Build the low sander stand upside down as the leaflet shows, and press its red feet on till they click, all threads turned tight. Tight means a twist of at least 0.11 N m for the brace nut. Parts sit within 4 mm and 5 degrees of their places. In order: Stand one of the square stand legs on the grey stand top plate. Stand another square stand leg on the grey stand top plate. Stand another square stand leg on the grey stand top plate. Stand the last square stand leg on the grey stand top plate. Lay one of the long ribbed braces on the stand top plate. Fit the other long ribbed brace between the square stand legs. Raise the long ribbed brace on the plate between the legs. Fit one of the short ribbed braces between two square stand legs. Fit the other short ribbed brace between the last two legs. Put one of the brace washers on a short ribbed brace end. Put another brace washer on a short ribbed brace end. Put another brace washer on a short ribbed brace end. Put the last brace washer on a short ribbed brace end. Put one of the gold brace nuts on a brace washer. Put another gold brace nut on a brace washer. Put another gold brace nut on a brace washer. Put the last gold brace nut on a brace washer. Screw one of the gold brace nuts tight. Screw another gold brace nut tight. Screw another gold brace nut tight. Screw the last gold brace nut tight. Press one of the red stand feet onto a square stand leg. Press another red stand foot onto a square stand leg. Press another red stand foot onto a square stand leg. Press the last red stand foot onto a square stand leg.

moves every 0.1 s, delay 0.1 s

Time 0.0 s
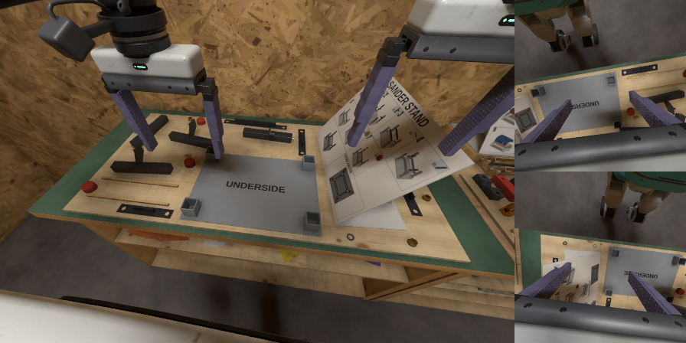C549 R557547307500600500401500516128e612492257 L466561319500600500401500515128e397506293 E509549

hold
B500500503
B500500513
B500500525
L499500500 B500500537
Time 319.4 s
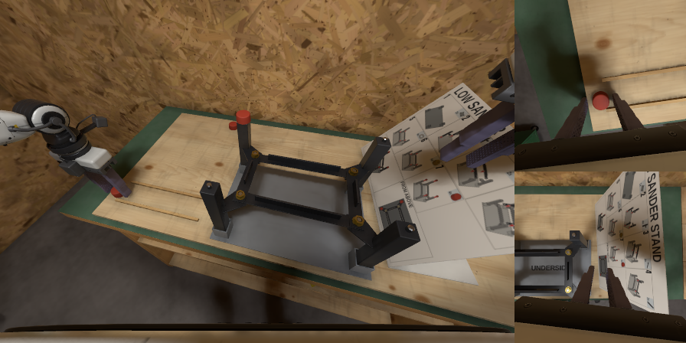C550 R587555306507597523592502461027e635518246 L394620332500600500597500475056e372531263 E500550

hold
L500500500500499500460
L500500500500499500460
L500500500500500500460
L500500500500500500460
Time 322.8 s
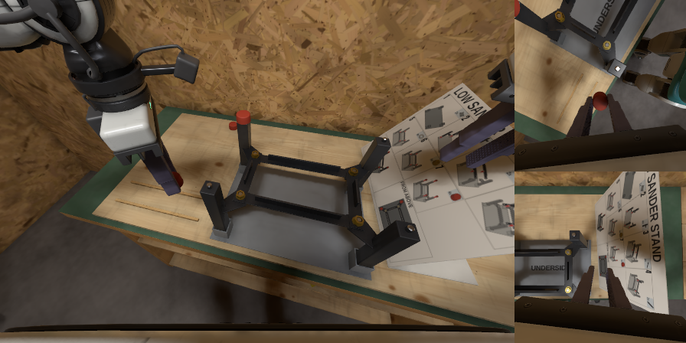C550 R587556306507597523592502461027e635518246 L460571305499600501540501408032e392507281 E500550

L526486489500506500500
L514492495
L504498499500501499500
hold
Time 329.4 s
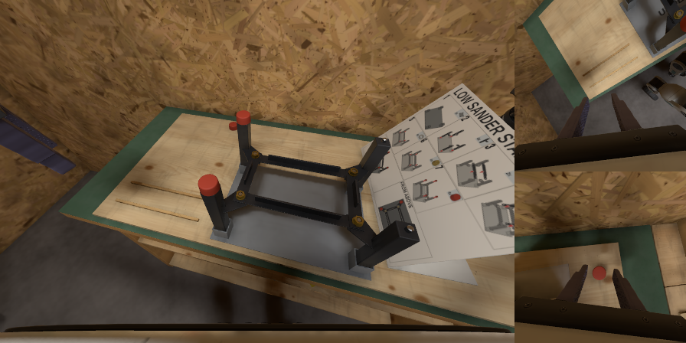C550 R665608359518593532587500451056e628535267 L416555307492597522577520440051e368518248 E500550

R500518499e499504502
R500521500501499500500e499504501
R500519501
R499515500500500500500
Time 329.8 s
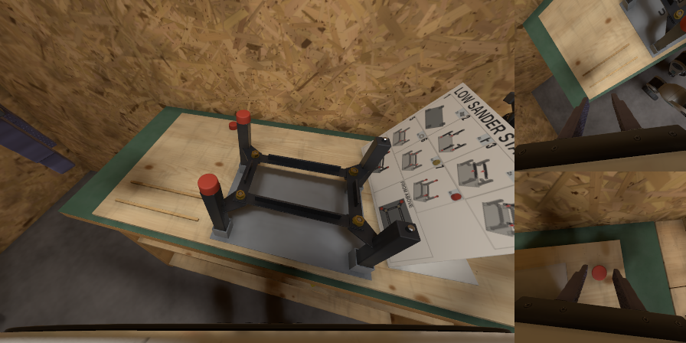C550 R665614359518593533588500452056e627536267 L416555307492597522577520440051e368517248 E500550

R499510500
hold
R501501500
R500500500500500500460
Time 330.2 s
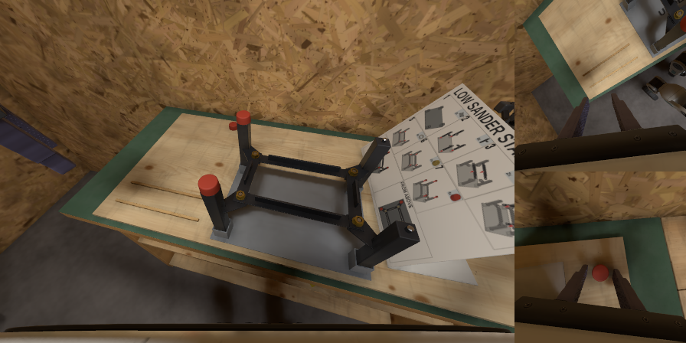C550 R665619359518593533588500452056e626538268 L416555307492597522577520440051e368518248 E500550

R500500500500500500460
R500500500500500500460
hold
hold
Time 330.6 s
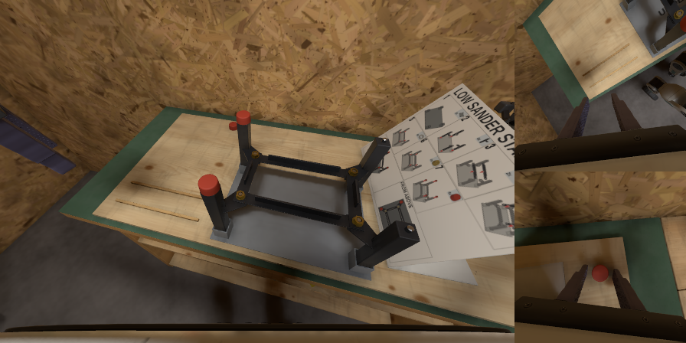C550 R665619359518593533588500452056e626538268 L416555307492597522577520440051e368518248 E500550

R500500500500500500464
R500499500
R500493500
R500485500
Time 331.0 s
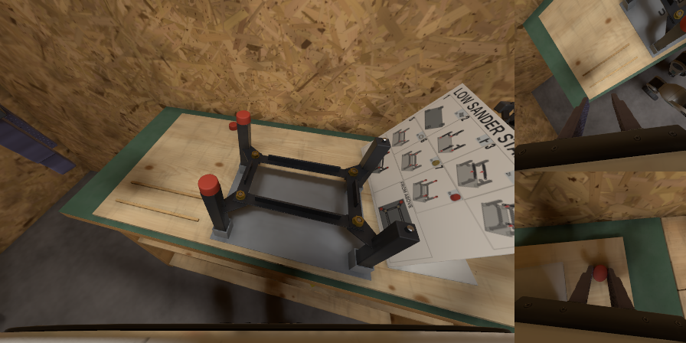C550 R665619359518593533588500452031e626538268 L416555307492597522577520440051e368518248 E500550

R500476499
R500471499
R500481500
R500494500
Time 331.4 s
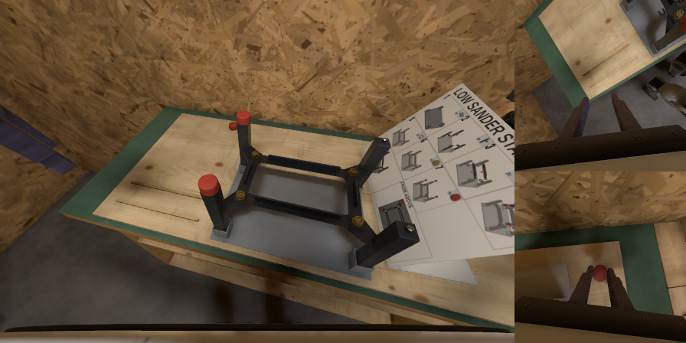C550 R665609359518593533588500452031e628534266 L416555307492597522577520440051e368518248 E500550

hold
hold
R500484500500499500500
R499467500499497500500
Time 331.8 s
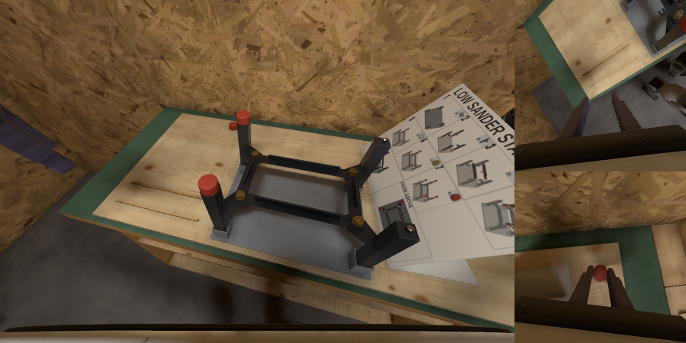C550 R665608359518593533588500452031e628534266 L416555307492597522577520440051e368518248 E500550

R497455499498495501500
R494449498498494500500
R491447497498493500500
R488447496498491500500
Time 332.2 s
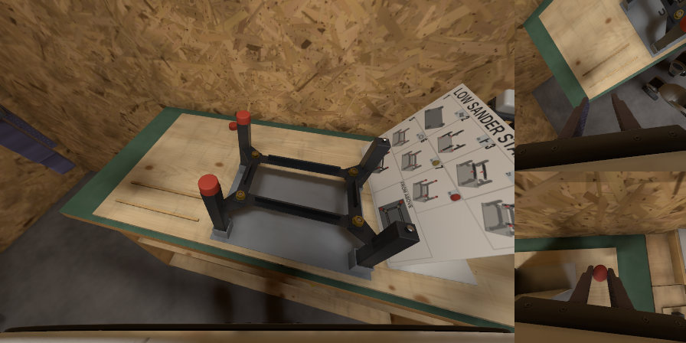C550 R664592358516593533590500457031e628528265 L416555307492597522577520440051e368518248 E500550

R484448495497489500500
R480450494497488500500
R474452492497486501500
R469456490497484501500
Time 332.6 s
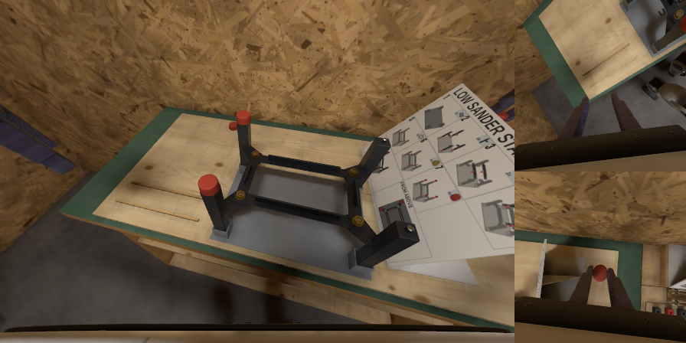C550 R657566356510594531596498473031e627519265 L416555307492597522577520440051e368518248 E500550

R463461488497482501500e498483496
R458466486497480501500
R454473485498478501500
R450480484498476502500
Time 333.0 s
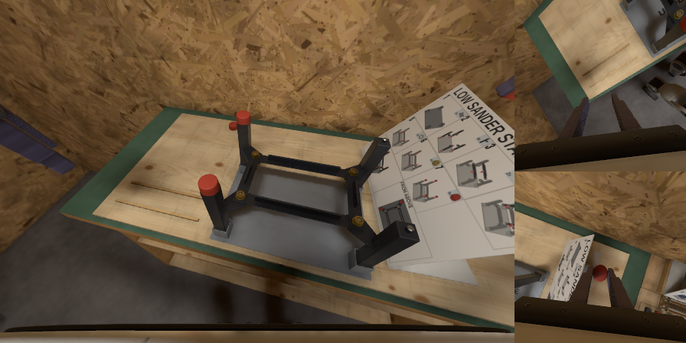C550 R641548351501596529600498501031e627513263 L416555307492597522577520440051e368518248 E500550

R447488483498475503500
R446495483499475503500
R446502482500475503500
R445509482500475503500
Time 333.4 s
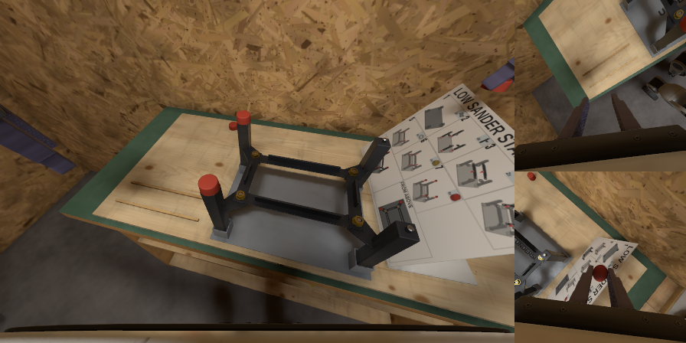C550 R618541343489596526593501537031e629512260 L416555307492597522577520440051e368518248 E500550

R446516483501475504500e505506493
R449521484502476504500
R453528485503477505500
R457534487503477505500
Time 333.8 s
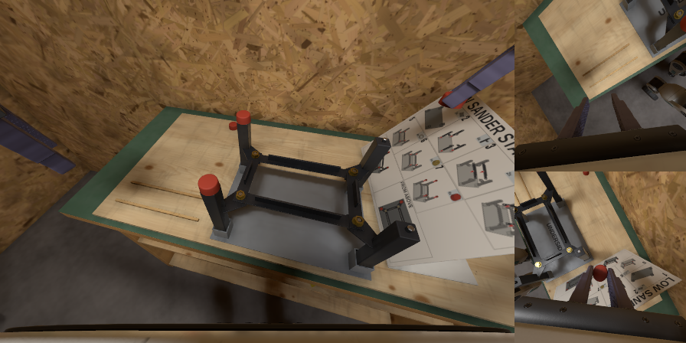C550 R595547336477595521572502569031e631515257 L416555307492597522577520440051e368518248 E500550

R469533491503482504500
R482528494502488503500
R492516497501493502500
hold
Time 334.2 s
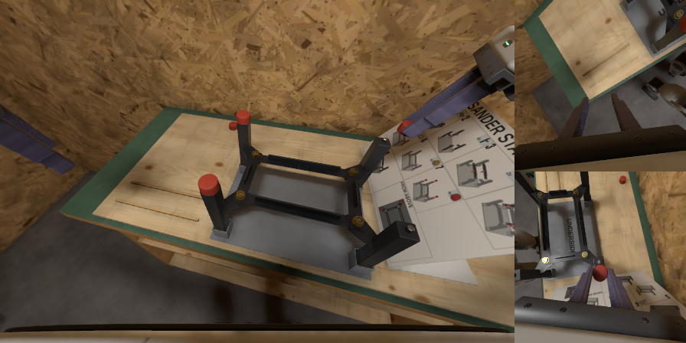C550 R581561331467593518550502586031e633521254 L416555307492597522577520440051e368518248 E500550

hold
hold
R495503503
R489506506
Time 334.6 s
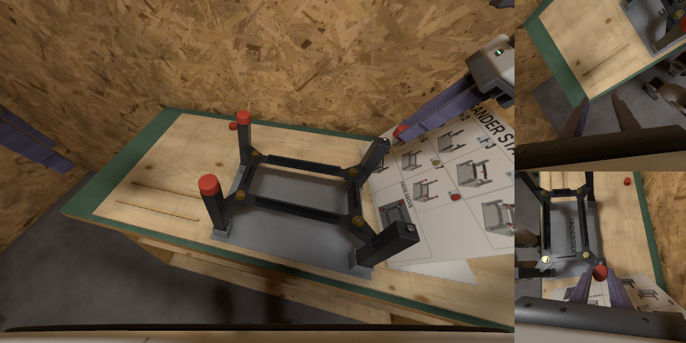C550 R580562331466592517549502587031e633522254 L416555307492597522577520440051e368518248 E500550

R487508507
R488507506
R493505503
R498503501
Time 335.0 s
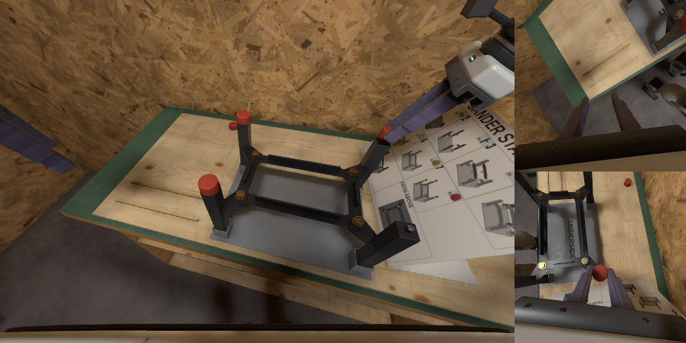C550 R575565334466593517548502587033e632522258 L416555307492597522577520440051e368518248 E500550

R500503500
R501505500
R501507500
R500507500
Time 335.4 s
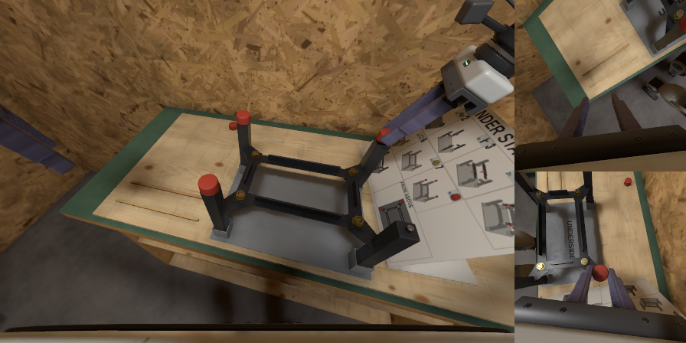C550 R575567334466592517549502587035e632522258 L416555307492597522577520440051e368518248 E500550

R500504500
R500503500500500500500
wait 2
R500505500
R499507500
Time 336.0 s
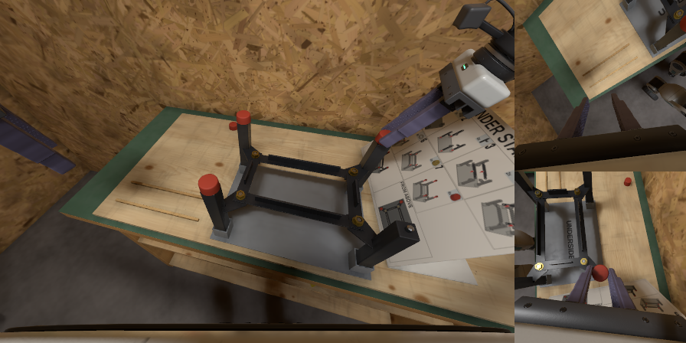C550 R575568334466592518549501587035e632523258 L416555307492597522577520440051e368518248 E500550

R499509500
R499512501
R499514501
R498516501
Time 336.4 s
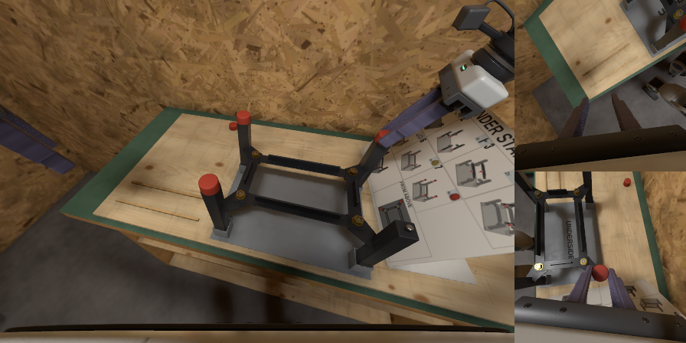C550 R575568335465592519549501587035e632523258 L416555307492597522577520440051e368518248 E500550

R498519501
R501502502500500500500
R501502501499500499500
R500502501
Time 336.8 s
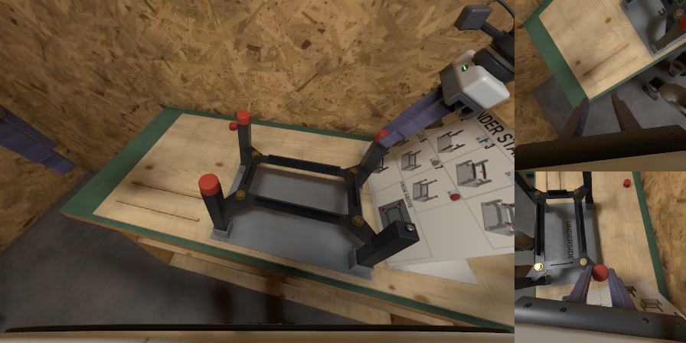C550 R575568335465592519549500587035e632523257 L416555307492597522577520440051e368518248 E500550

R500502501500500500500
hold
hold
R500500500
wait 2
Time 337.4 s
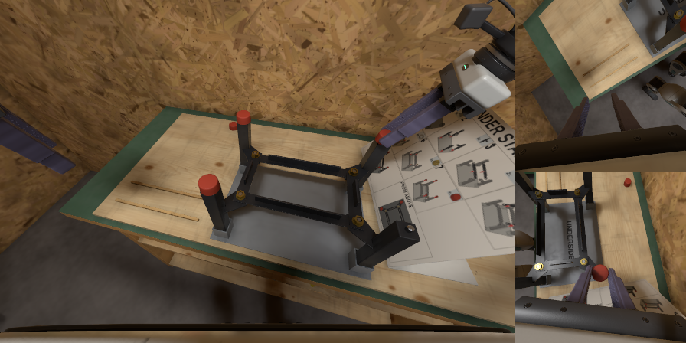C550 R575568334465592518549501587035e632523257 L416555307492597522577520440051e368518248 E500550

hold
hold
R500500501500500500515
hold
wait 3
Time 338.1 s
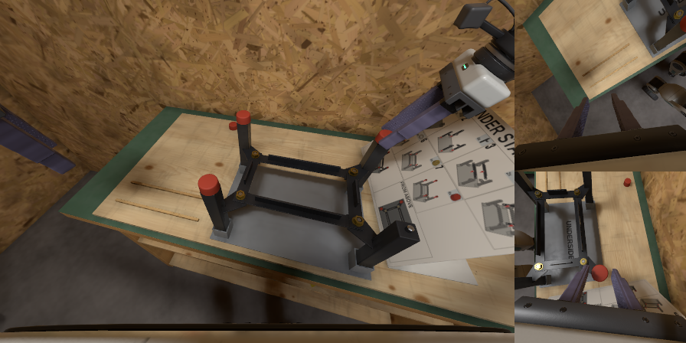C550 R575568334465592518549501587050e632523257 L416555307492597522577520440051e368517248 E500550

hold
R499497500
R497490500499500499500
R496487501
R496490502
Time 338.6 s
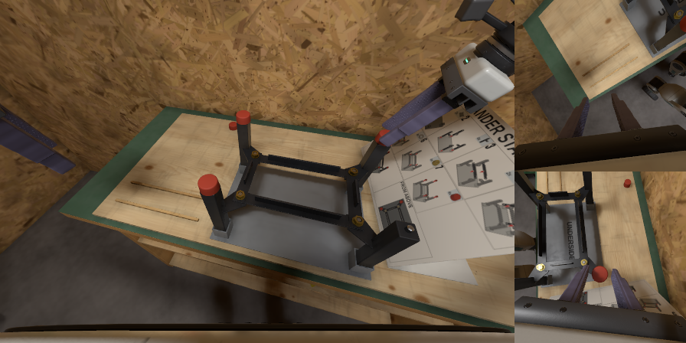C550 R574566334466592518549501587050e631522258 L416555307492597522577520440051e368518248 E500550

R498494501
hold
hold
R500500500500500500463
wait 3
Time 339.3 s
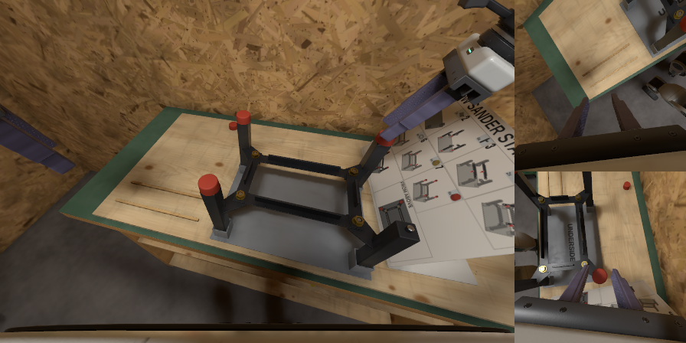C550 R573562335466592518549501587050e631521260 L416555307492597522577520440051e368518248 E500550

hold
hold
hold
hold
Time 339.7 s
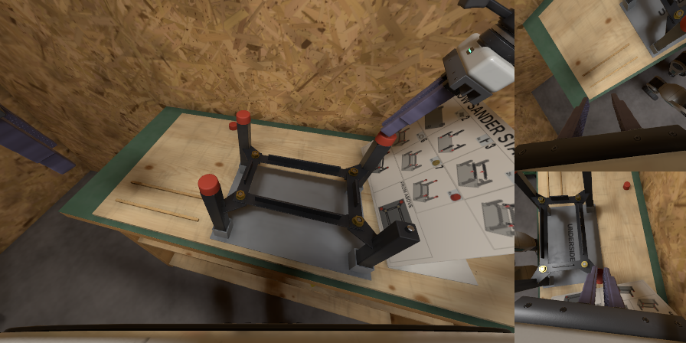C550 R573562335466592518549501587013e631521260 L416555307492597522577520440051e368518248 E500550

R500501500
R500503500
R500505500
R500507501
R499510501
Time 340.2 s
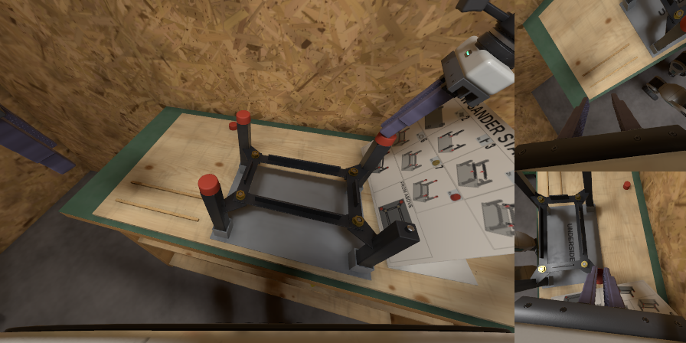C550 R573563335466592518549501587013e631521260 L416555307492597522577520440051e368518248 E500550

R499513501
R499515501
R498517501
R498518501
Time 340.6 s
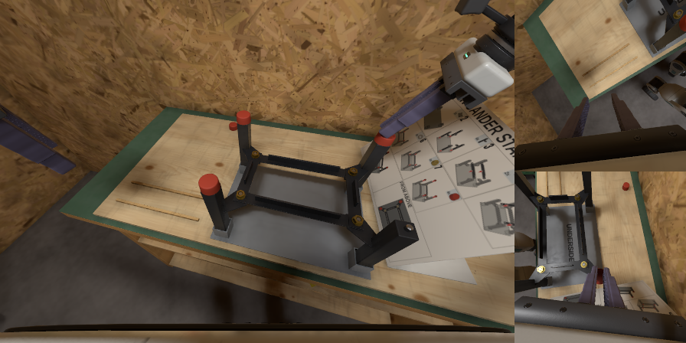C550 R573564336466592519549500587013e631522260 L416555307492597522577520440051e368518248 E500550

hold
hold
hold
R499503501
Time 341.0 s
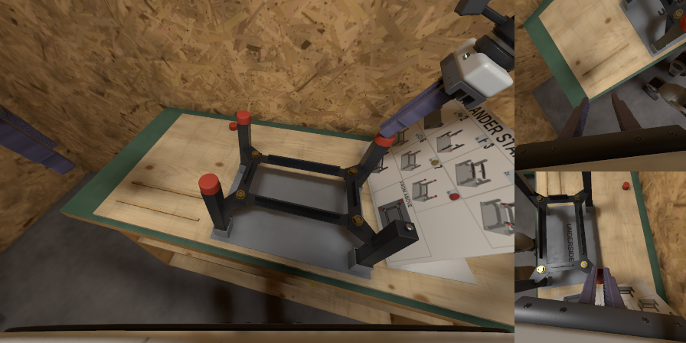C550 R573564336466592519549500587013e631522260 L416555307492597522577520440051e368518249 E500550

R502491496499500498500
R510485477503497490500
R520485456505493482500
R524488449504491476500
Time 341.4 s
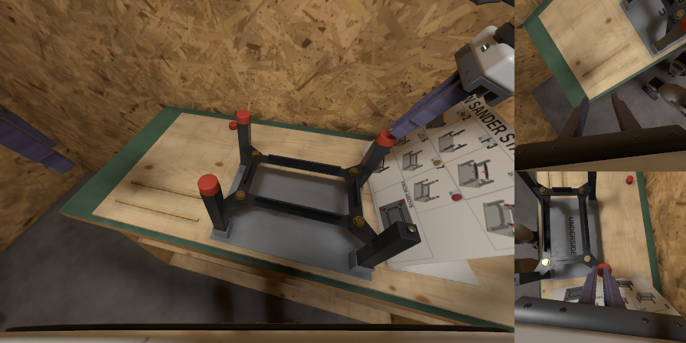C550 R576560328476595520545493589013e632521257 L416555307492597522577520440051e368517248 E500550

R524490451503491474500
R520492459501492479500
R515494468500495487500e503497488
R509497482499498494500e501497493
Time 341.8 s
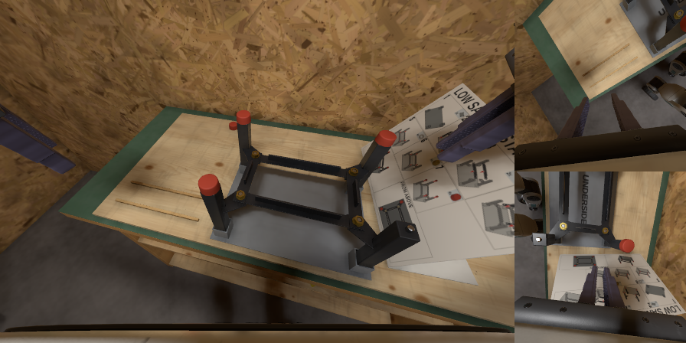C550 R584556310503597523530477593013e635520249 L416555307492597522577520440051e368517248 E500550

R503500494499499498500
R500501500
hold
B500500499
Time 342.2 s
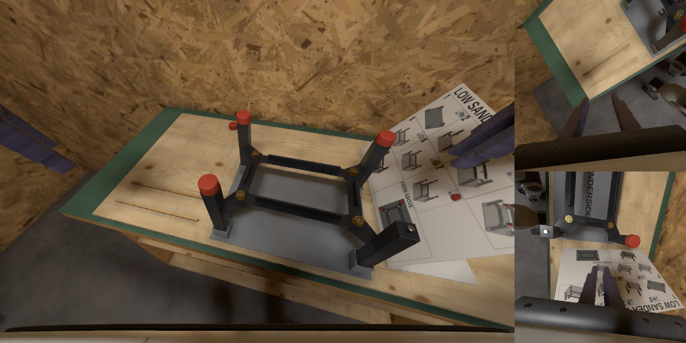C550 R587555305508597523527476593013e635519247 L416555307492597522577520440051e368517248 E500550

B500500490
B500500473
R501500499 L501500501 B500500456
B500500445
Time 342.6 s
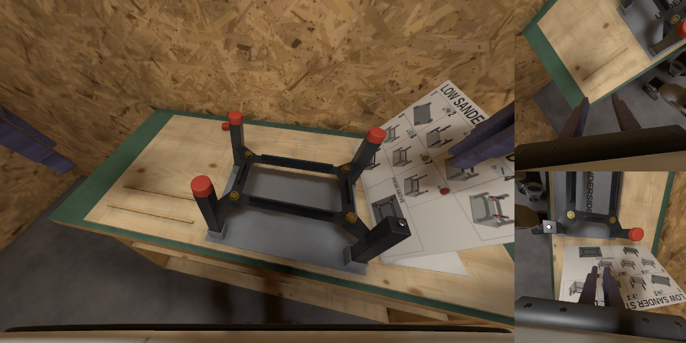C550 R587555305508597523527476593013e635519247 L416555307492597522577520440051e368518248 E500550

R501500499 L501500500 B500500443
B500500448
R500500500 B500500461
B500500478
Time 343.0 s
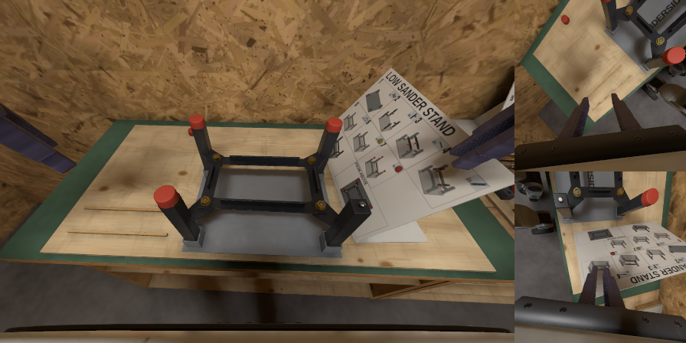C550 R587555305508597523527476593013e635520247 L417555307492597522577520440051e368517248 E500550

R499500501
L498501499
hold
L500500500
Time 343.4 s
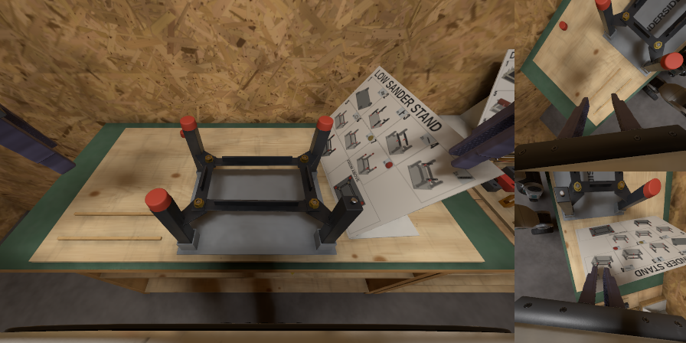C550 R587555305508597523527476593013e635519247 L416555307492597522577520440051e368518248 E500550

hold
hold
hold
L501507513501498499506
L503515528502497499500
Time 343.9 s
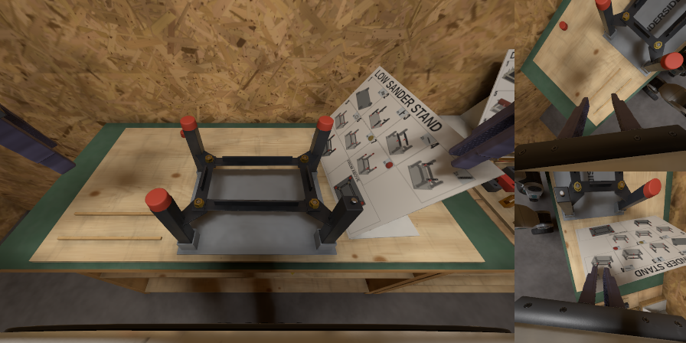C550 R587555305508597523527476593013e635519247 L416555307492597522577520440051e368518248 E500550

L505521540503495498500
L506525546505493497500
L506526548506492497500
L506526548506491496500e510501522
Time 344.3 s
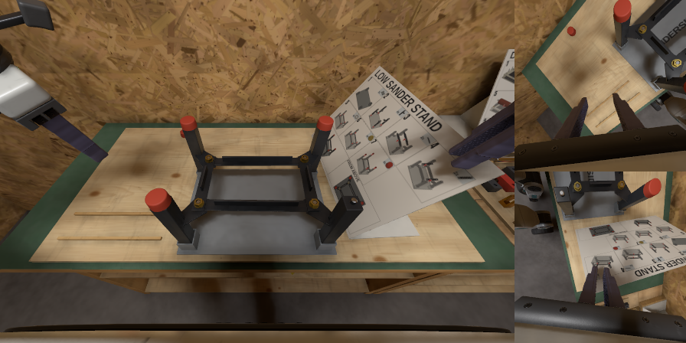C550 R587555305508597523527476593013e635519247 L418564323493596526582520447057e370518255 E500550

L506525549507490495500e510500520
L505525550508490495500
L506526549508490495500
L506526549507489494500
